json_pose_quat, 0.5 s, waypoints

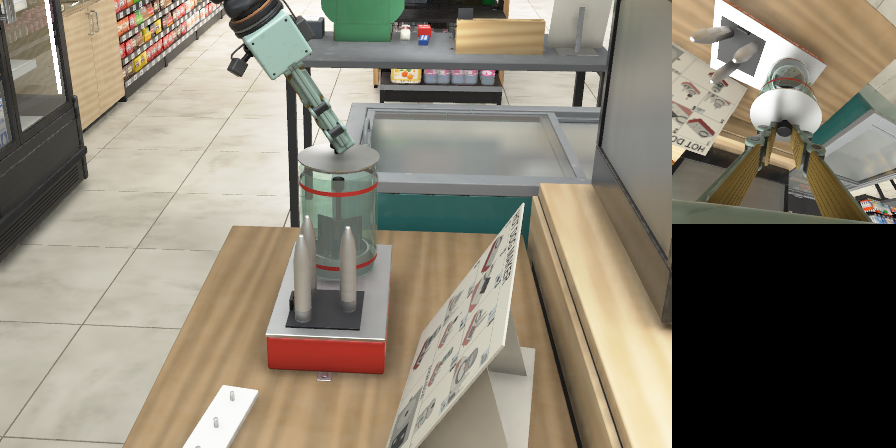R 537 -654 320, 18 -50 -85, 94 34 1, 29. Camera -834 -767 774, 91 8 -41, 8 -100 -1
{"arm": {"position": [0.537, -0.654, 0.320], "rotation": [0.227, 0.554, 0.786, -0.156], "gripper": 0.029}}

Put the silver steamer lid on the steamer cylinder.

{"arm": {"position": [0.537, -0.654, 0.302], "rotation": [0.227, 0.553, 0.786, -0.157], "gripper": 0.000}}
